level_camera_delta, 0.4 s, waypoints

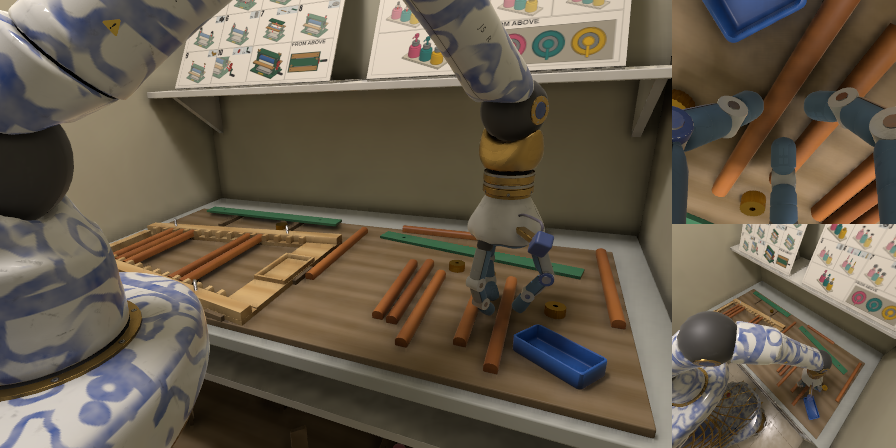R 207 301 529, 0 100 0, -90 0 44, 31, tips 0 -24 146, 20 12 146, -20 11 146. Base. Camera 1147, -2 32 95, 100 5 0

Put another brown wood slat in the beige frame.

R499519499500500500501t500500500i500500500m500500500 B500500500
